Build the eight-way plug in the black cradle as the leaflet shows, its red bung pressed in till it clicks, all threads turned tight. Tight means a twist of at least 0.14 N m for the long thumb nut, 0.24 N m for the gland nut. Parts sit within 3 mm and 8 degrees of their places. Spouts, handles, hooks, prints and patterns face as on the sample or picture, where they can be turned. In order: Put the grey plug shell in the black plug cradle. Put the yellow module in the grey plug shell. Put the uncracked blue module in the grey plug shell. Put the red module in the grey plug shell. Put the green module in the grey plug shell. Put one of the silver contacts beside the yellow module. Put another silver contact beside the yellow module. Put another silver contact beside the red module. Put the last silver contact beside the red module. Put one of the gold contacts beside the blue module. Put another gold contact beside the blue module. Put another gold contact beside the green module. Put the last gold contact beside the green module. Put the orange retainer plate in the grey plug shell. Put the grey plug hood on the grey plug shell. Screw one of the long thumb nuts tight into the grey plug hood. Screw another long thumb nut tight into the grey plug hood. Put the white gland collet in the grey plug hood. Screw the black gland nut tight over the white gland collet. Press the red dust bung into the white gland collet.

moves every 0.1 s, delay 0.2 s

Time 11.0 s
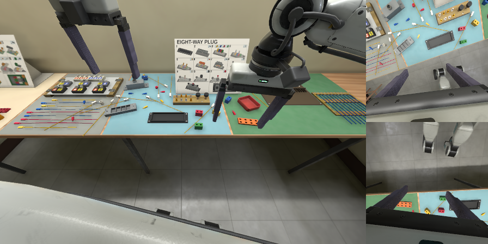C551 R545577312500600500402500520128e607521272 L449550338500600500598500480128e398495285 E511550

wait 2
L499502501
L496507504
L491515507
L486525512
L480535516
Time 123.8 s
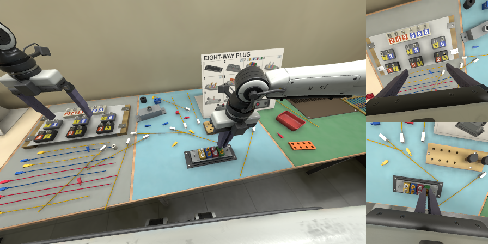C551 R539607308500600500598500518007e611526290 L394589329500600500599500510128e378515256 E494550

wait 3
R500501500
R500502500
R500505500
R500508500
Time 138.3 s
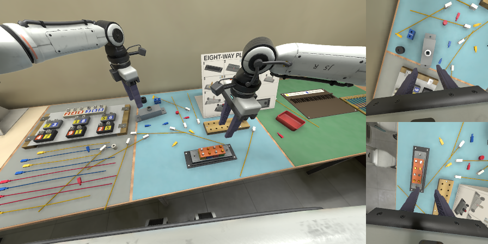C551 R544596321499600499482500598050e611527290 L449597359500600499564499423063e416521290 E494550

R536491542 L514520508501515500500
R535491542501500499500 L507518505501510500500
R534492541 L503513503501506500500
R529493536 L501507501
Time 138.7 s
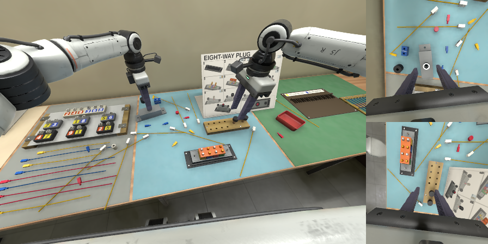C551 R559592340499600499482501598050e614527288 L458604363500600499544499410063e429528294 E494550

R523494528
R514497517
R506499508
L500500500
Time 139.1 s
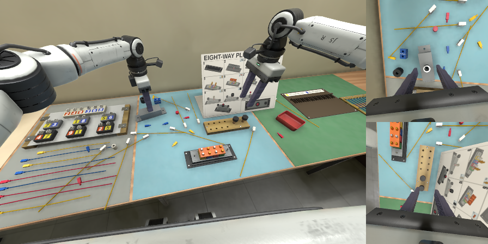C551 R571589354500600499482501598050e611527290 L458607364500600500541500409063e430530295 E494550

hold
hold
L500502500
L500505500
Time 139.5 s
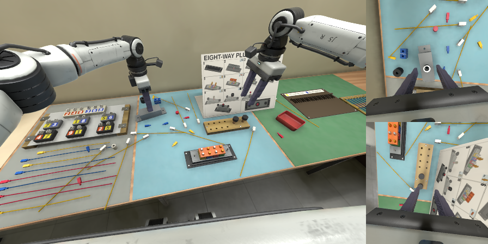C551 R572589355500600500482500598050e611527291 L458607364500600500541500409063e430530295 E494550

L499512500
L499518501e502507500
L499520501e503509501
Re499496500 L500517500e502508502
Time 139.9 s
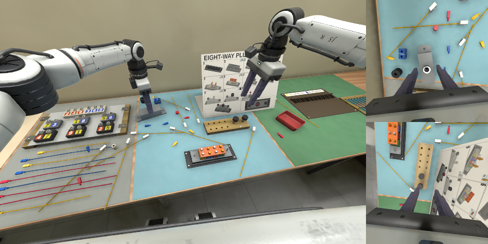C550 R572589355500600500482500598050e611527291 L458611364500600500541500409063e430532295 E494550

L500511500
L500504500
R500500500 L500501500
hold
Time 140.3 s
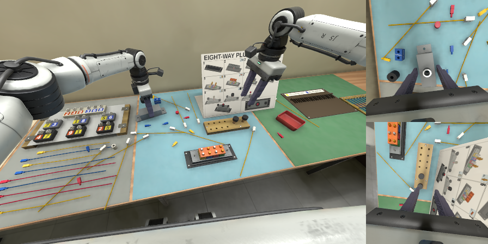C551 R572589355500600500482500598050e611526290 L458617364500600500541500409063e431535295 E494550

hold
L500500500500500500460
L500500500500500500460
L500500500500500500460
L500500500500500500460
L500500500500500500490
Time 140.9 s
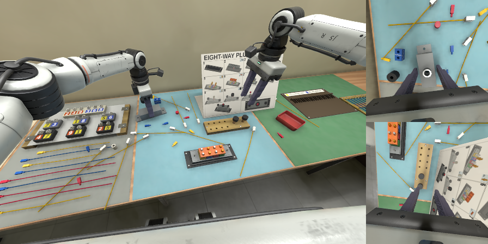C551 R572589355500600500482500598050e610526291 L458617364500600500541500409054e431535295 E494550

L500500500500500500490
L500500500500500500490
R502500500 L500498500
R505500501 L500493500
R514500501 L500482500
R520500501 L502472499
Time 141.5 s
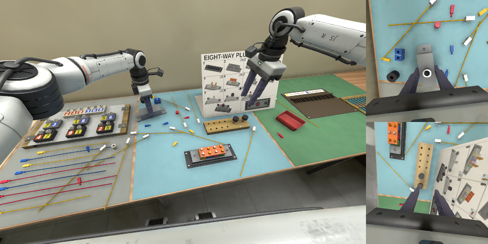C551 R572589355500600500482500598050e611526290 L458616364500600500541500409049e431535295 E494550

R516500501 L510465493500502500500
R508500501 L519466485500503500500
L530476475500504500500e493475495
R501500500 L538487468499504500500e498480496
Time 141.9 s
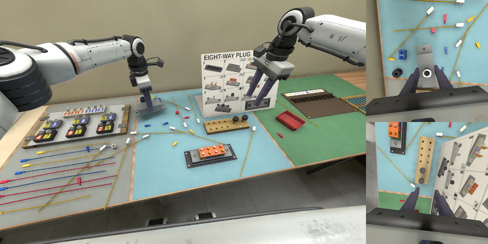C551 R579589355500600500482500598050e613526289 L461604362500600500539500408049e429529294 E494550

L542493464499503500500e502486498
L543494464499503500500e506487498
L543495464499504499500e510488499
L544495465500504499500e514490500
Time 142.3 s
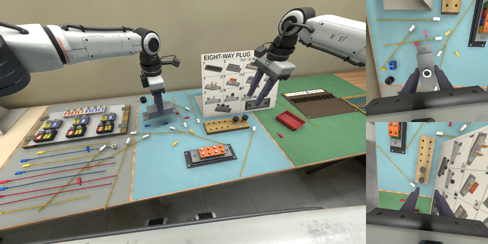C551 R579589355500600500482500598050e613526288 L477599348499600500535501406049e427520293 E494550

L544495465500504500500e517491500
L543494465499504500500e521491500
L543495464499503499500e523493500
L543495464500503499500e525493499
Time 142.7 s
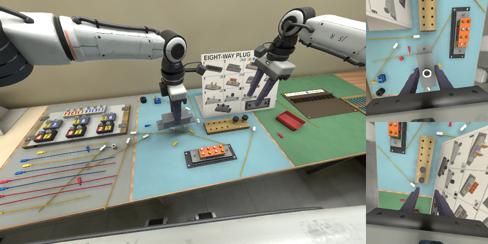C551 R579589356500600500482500598050e613527289 L496597332499600500529501404049e433515293 E494550

L543494465500504500500e528494498
L543495465500504500500e531495497
L542499466499504500500e532497496
L538505469499504499500
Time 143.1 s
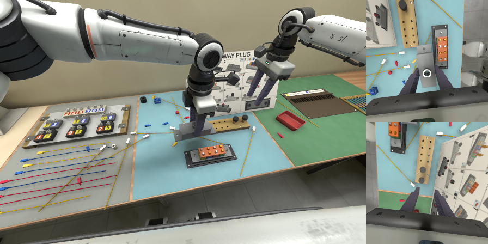C551 R579589355500600500482500598050e613526289 L515594317500600500524500403049e444512292 E494550

L527513478500503499500
L515519487500502500500
L506516495
L502509499
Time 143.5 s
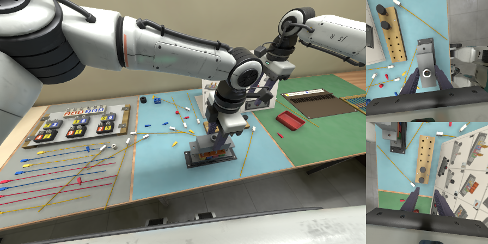C550 R579589356500600500482500598050e613526289 L529598305500600500519500402049e457512291 E494550

L500504500
hold
hold
hold
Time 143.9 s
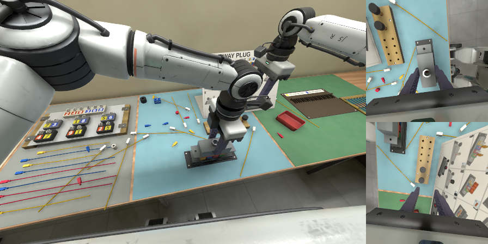C551 R579589355500600500482500598050e613526289 L530602305500600500518500402049e459515291 E494550

hold
L500500500500501500500
hold
L500501500
L500503499
L500507499
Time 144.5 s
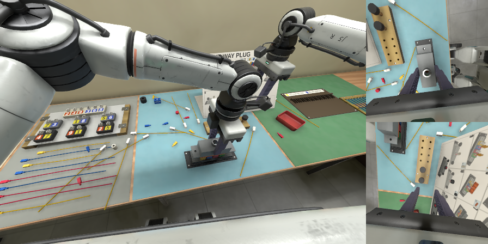C551 R579589355500600500482500598050e613526288 L530602305500600500517500402049e459516291 E494550

L500510500
L500513500
L500514500e502506501
L500512500e502503500
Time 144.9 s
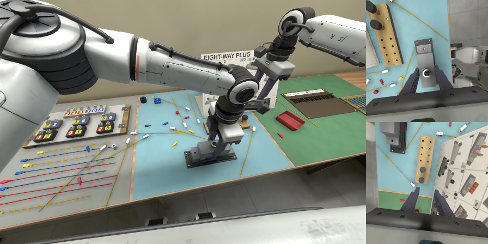C551 R579589355500600500482500598050e613526289 L530606305500600500517500402049e459517292 E494550

L500509500
L500505500
L500502500
hold
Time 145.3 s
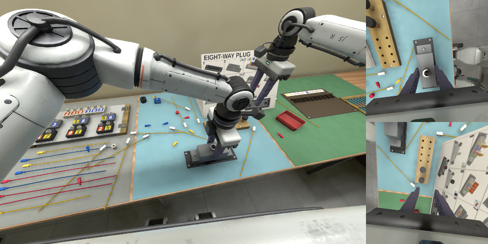C551 R579589355500600500482500598050e613526289 L530611305500600500517500402049e460519292 E494550

hold
R500500500500500500488 L499502500500500500512
hold
hold
L500502500
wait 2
